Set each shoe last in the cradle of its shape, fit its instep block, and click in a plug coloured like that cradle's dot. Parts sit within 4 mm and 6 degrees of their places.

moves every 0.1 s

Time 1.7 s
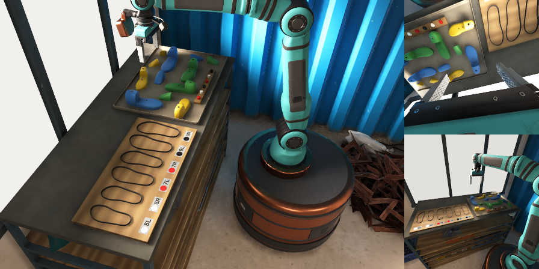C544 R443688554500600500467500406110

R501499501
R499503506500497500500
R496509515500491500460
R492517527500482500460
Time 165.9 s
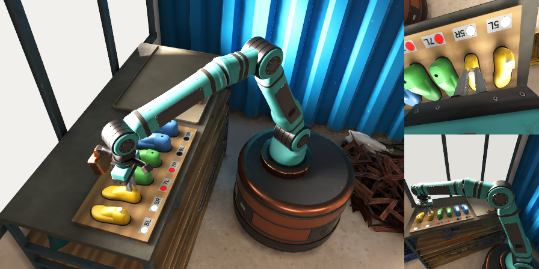C544 R438739427500600500474500403014

R501514500
R501516501
R501516501
R501513501
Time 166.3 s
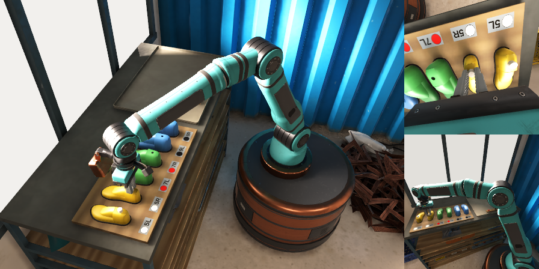C544 R438741427500600500474499403014

hold
hold
R501505501
R501500501500500500510
R501499501
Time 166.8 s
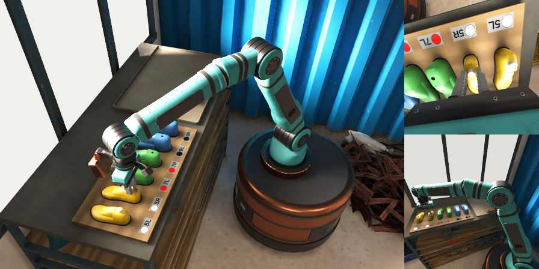C544 R438741427500600500474500403024

hold
hold
R502496502
R502486502
R503474505
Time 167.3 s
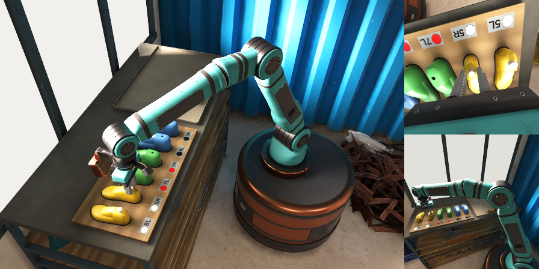C544 R438741427500600500474500403024

R508464516
R514463532500500500504
R522470552
R528480567
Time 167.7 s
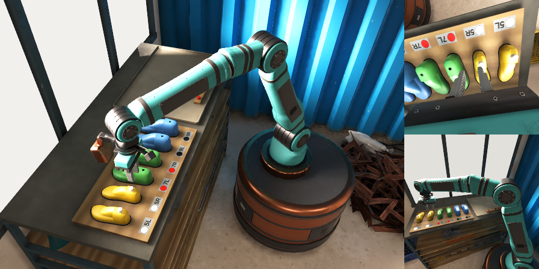C544 R441730436500600500474500403028

R532492576
R534499581
R534502581
R534503582
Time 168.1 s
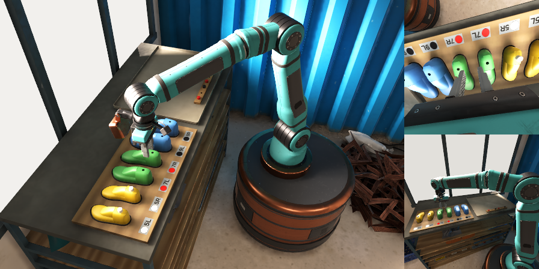C544 R451729462500600499474499403028

R534503582
R534504582
R535504581
R534504581
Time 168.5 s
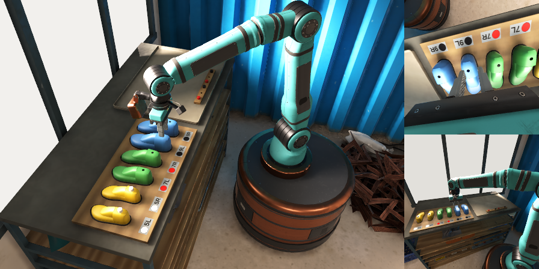C544 R461730489500600499474499403028

R534503581
R534503582
R534503582501501500500
R534504582
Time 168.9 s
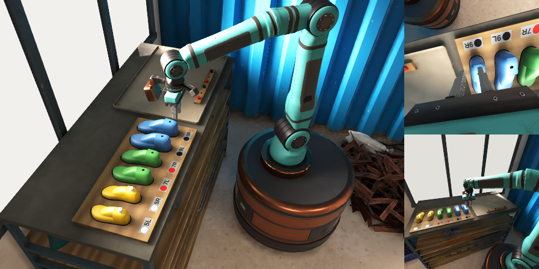C544 R472732516500600499474499403028

R533504581
R533504581
R533506581
R533509580
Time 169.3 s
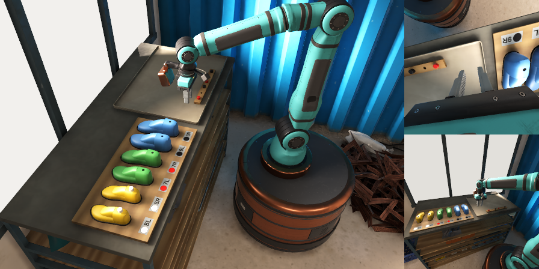C544 R482734543500600499473499404028

R530518574
R526527564
R518533544
R510532525
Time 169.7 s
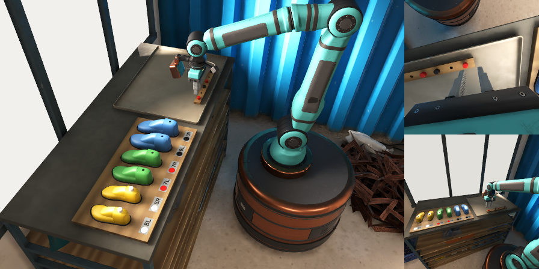C544 R491742565500600499473499404028

R504522510
R502511504
R501502501
hold
